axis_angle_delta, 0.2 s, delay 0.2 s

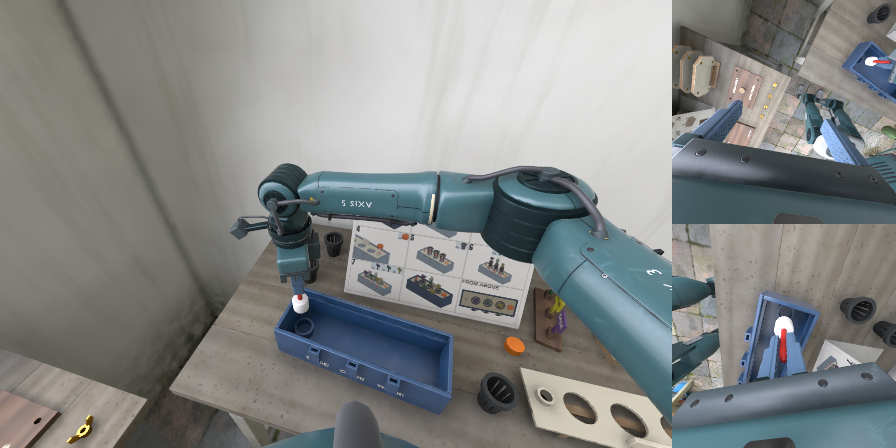R 437 99 175, -1 0 -100, 98 22 -1, 9. L 305 426 485, 0 0 -100, 0 -100 0, 110. Base. Head 4 38. Camera 116 6 578, 79 5 -62, 6 -100 0

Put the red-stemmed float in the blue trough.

right position: 0.1 0.1 -0.5; rotation: 0.62 -0.31 0.72 0.3; gripper: 0.7
left position: 0.0 0.0 0.0
base: 0.0 0.0 0.0
